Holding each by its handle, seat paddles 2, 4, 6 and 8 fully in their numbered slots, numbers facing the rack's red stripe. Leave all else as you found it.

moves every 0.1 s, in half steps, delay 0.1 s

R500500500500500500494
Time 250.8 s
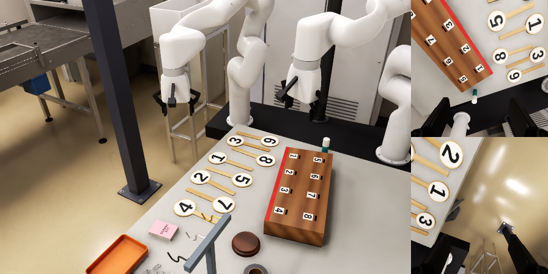C534 R465662528499600495400500508089e543582602 L566645488498600500443499582089e668580523

R508500501502496500500 L509492495
R518500503504488503491 L524482487
R538502506507478505500 L544466478
R553504510511470506493 L557456470
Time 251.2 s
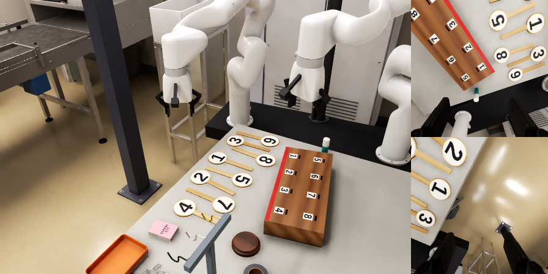C534 R467662528498600496400499503077e544582602 L569642487498600500443499582089e669580523

R571508515515464506500 L566446468
R580510516515464506493 L568444464
R590516518515464506500 L568446466
R594520518513464506493 L568446464
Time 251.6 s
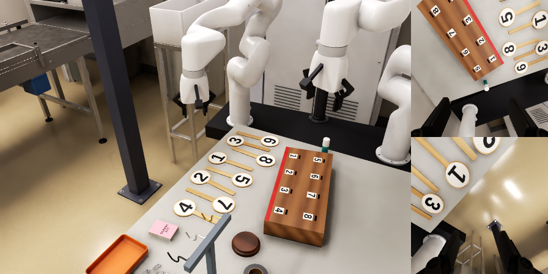C534 R482664531494600505402495478065e553584607 L582632480498600500443498582089e677580526

R602524520513464506500e551530550 L563450469
R602526520513466506494e545532551 L555456472
R604530518515464506500 L543468480
R603532516513466506493 L531476484
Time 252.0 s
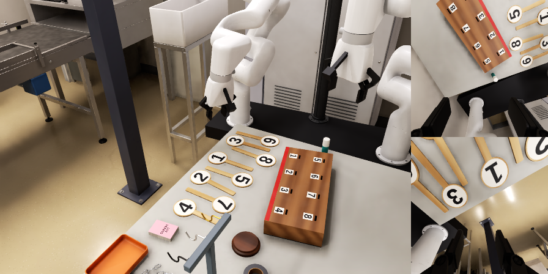C534 R503669535486598512411493454053e563590617 L594622474498600500443498582089e683581529

R603534514513466506500 L517486493
R599536511513464506494 L507496495
R598540507515464506500e493504521
R591542502513464506493e489496504
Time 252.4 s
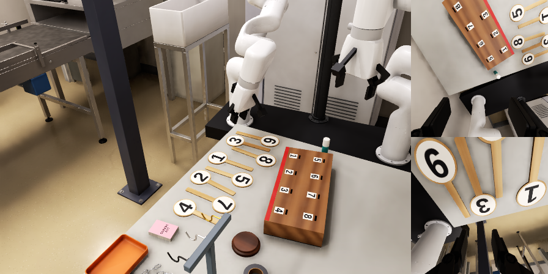C534 R523676538478596517426495433040e565594627 L597620472498600500443498582089e684581529

R579542498514466504500e485488492
R561536495512472504500e484486483
R546530493508478503500 L500500500
R531522493506484503500
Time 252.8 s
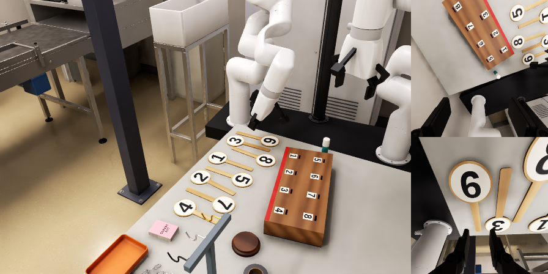C534 R538684537470593520443499418034e562592626 L597620472498600500443499582089e684581529

R517512495504490501500
R507504497
hold
hold
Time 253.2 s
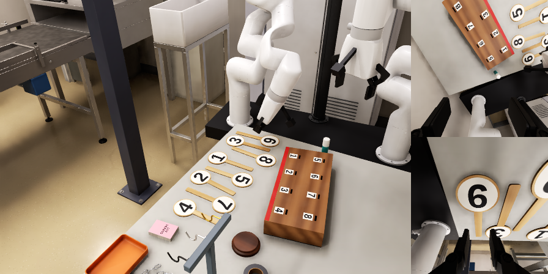C534 R541686536467592520448500415034e561591623 L597620472498600500443499582089e684581529

hold
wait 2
R495514503
R493526507
R490538511
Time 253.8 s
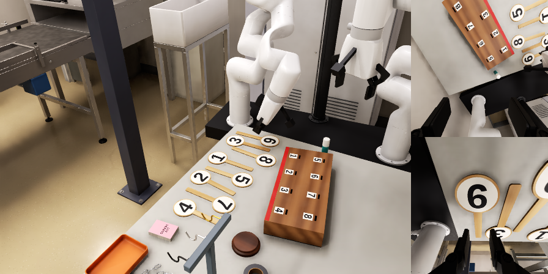C534 R541688537468592520448500415034e561591624 L597620472498600500443499582089e684581529

R493538507
R495534507
R495526503
R498516502
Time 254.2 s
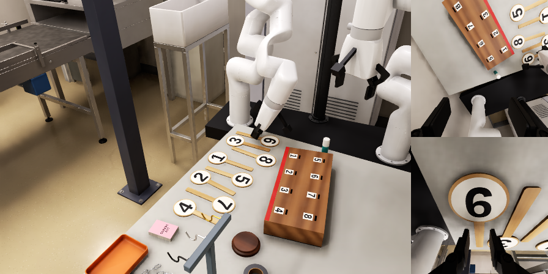C534 R539695538468592520448501415034e560589621 L597620472498600500443499582089e684581529

R498510502
hold
R500502500
hold
R500502500500500500466
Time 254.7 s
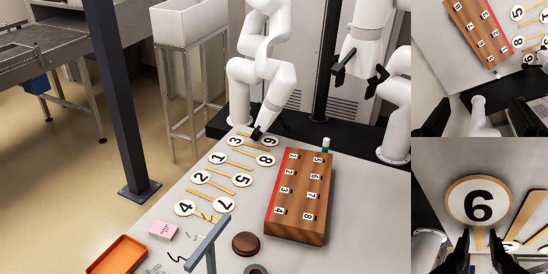C534 R539697538468592520448500415034e559589620 L597620472498600500443499582089e684581529

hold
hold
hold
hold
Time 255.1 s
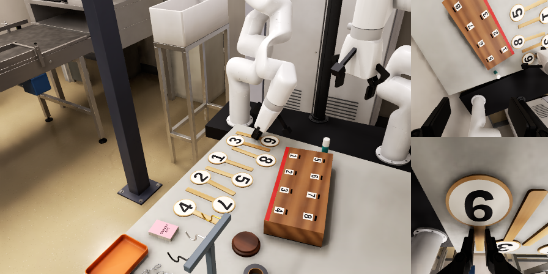C534 R539697538468593520448500415017e559589620 L597620472498600500443499582089e684581529

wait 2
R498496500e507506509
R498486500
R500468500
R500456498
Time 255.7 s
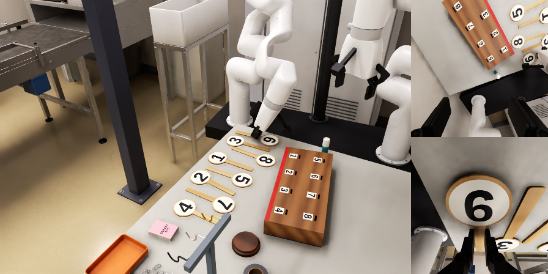C534 R539695538468593520448500415017e560590621 L597620472498600500443499582089e684581529

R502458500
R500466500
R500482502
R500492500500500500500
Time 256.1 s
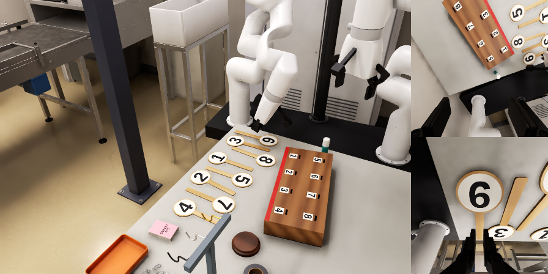C534 R539687538468593519448500415005e561591626 L597620472498600500443499582089e684581529

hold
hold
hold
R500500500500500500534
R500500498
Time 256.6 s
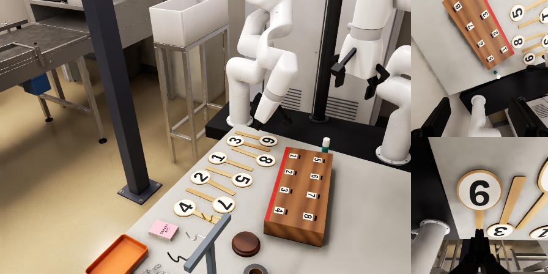C534 R539687538468593519448500415000e561592626 L597620472498600500443499582089e684581529

R502500498
R502500498
R502500498
hold
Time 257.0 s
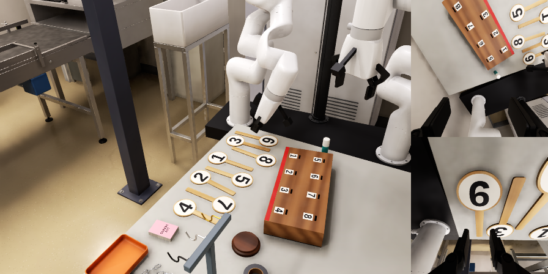C534 R539687538468593519448500415034e561591626 L597620472498600500443499582089e684581529

hold
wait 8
R498512502
R495524503
R493536505
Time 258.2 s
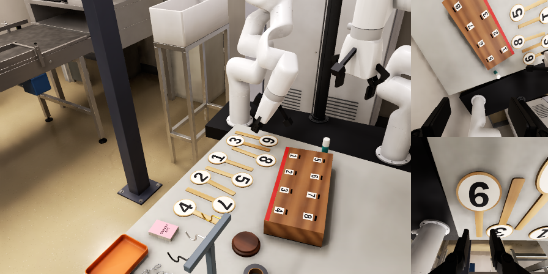C534 R539687538468593519448500415034e561591626 L597620472498600500443499582089e684581529

R495536503
R495532503
R498524502
R497518504
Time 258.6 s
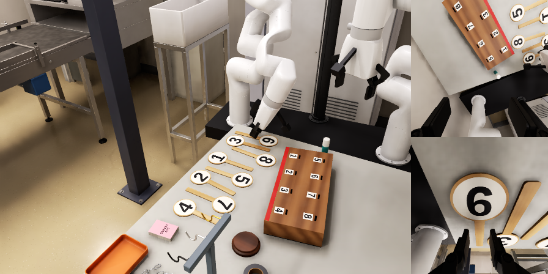C534 R538694539468593520448500415034e560590622 L597620472498600500443499582089e684581529

R498512502
hold
hold
R500502500500500500490
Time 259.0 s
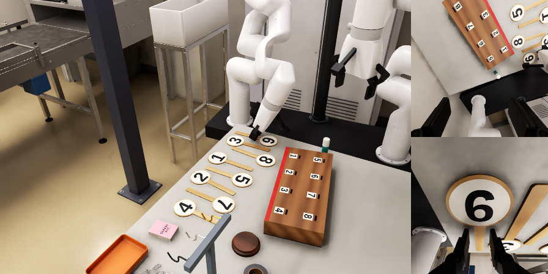C534 R538697539468593520448500415034e559589621 L597620472498600500443499582089e684581529

R500502500500500500490
R500502500500500500490
R498502502500500500474
hold
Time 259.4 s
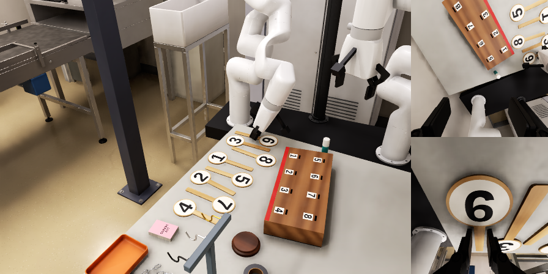C534 R538697539468593520448500415025e559589621 L597620472498600500443499582089e684581529

hold
R500502500
hold
R500498500
R500490500
R500476500
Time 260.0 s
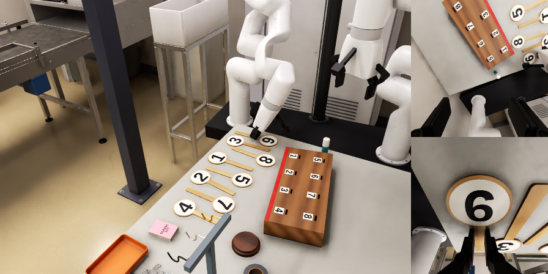C534 R538697539468593520448500415017e559589621 L597620472498600500443499582089e684581529

R500462498e511512524
R500458500
R500462500
R500474500
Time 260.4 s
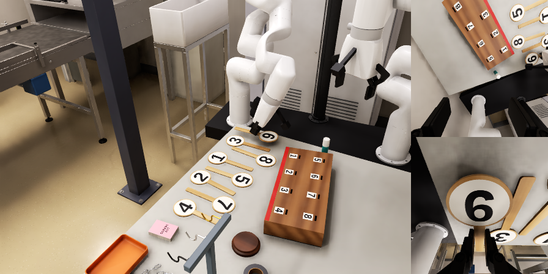C534 R538691539468593519448500414017e561591626 L597620472498600500443499582089e684581529

hold
R500496500
hold
hold
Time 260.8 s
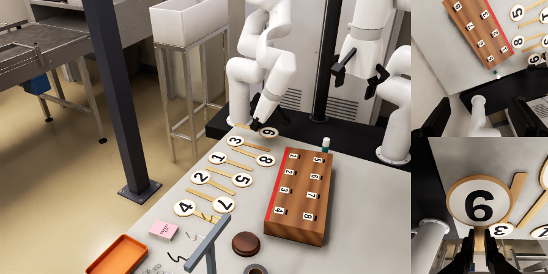C534 R538687539468593520448500415017e561592627 L597620472498600500443499582089e684581529

R502488498497500493500
R503476494492498485500
R508462485488498474500
R512454476485498467500
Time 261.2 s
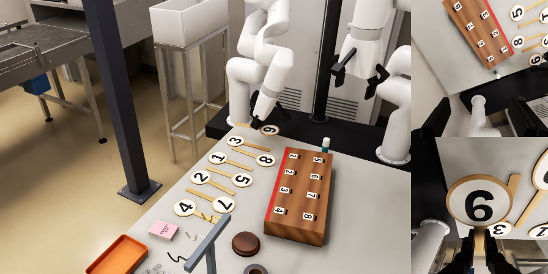C534 R538684538474595516449500414017e560592629 L597620472498600500443499582089e684581529

R520448461483496465500
R523450453483496463500
R529452442483496463500e480484483
R530454434483498463500
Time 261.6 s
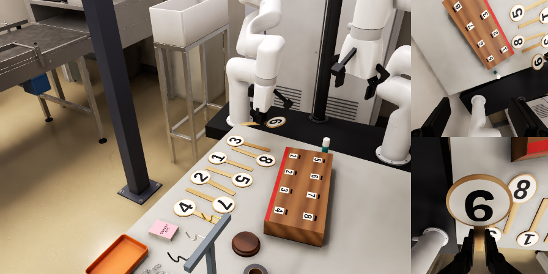C534 R542674530498600504451503413017e556592632 L597620472498600500443499582089e684581529

R535458427483496465500
R536462421481496463500
R541464415481496463500
R542466413481498463500
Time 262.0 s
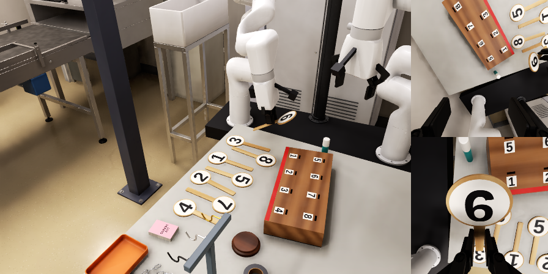C534 R550665515523597493455504411017e550587625 L597620472498600500443499582089e684581529

R544470410481498465500
R544474410481496465500
R544478408481496463500
R544480410481496463500
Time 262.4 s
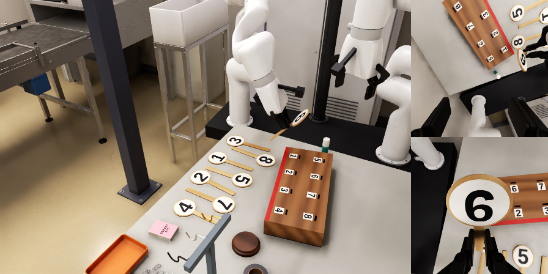C534 R557660499543589483457504410017e541582613 L597620472498600500443499582089e684581529

R544484412481498463500
R542488413481498463500
R538496421481498463500
R540498425481496465500
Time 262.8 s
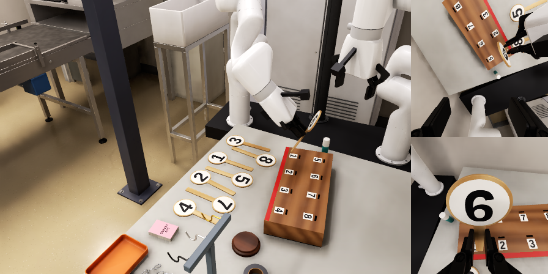C534 R566656479566570474461503408017e532580598 L597620472498600500443499582089e684581529

R537502433481496465500
R532504438483498465500
R528512450485498467500
R525516457486498472500
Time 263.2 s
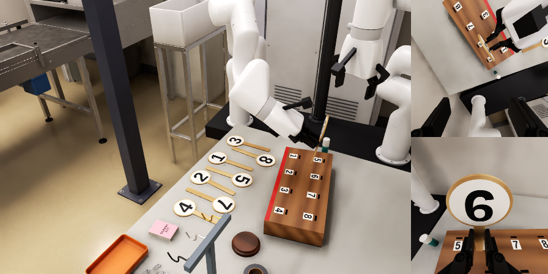C534 R573657465581549469463501407017e525583583 L597620472498600500443499582089e684581529

R517522470491498480500
R511524481
R507516493
hold
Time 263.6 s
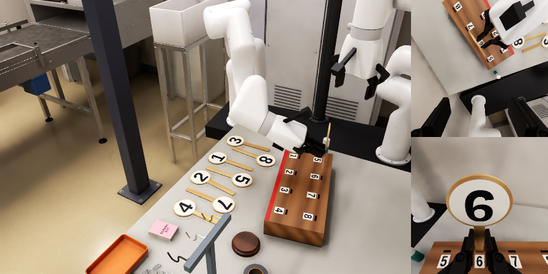C534 R575661460587538467465500406017e520587573 L597620472498600500443499582089e684581529

hold
R500502500500500500500
hold
hold
